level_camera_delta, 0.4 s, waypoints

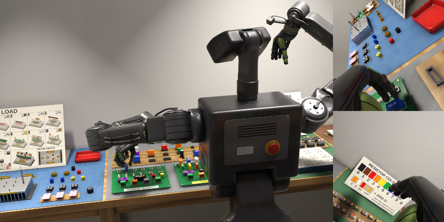R 464 284 1494, 0 100 0, -13 0 99, 96, tips 15 -12 123, 21 106 124, 4 106 125, -13 107 122, -28 104 102. L -211 705 1428, 0 100 0, 98 0 18, 17, tips 16 -30 124, 28 -61 126, 7 -63 125, -10 -43 56, -22 -41 51. Base. Camera 753, -1 31 95, 100 5 0

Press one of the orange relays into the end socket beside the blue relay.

R500500500500500500500t500500500 L521484535500540501501t500500500i497497500m500500500r500502506l500502505 B500501500
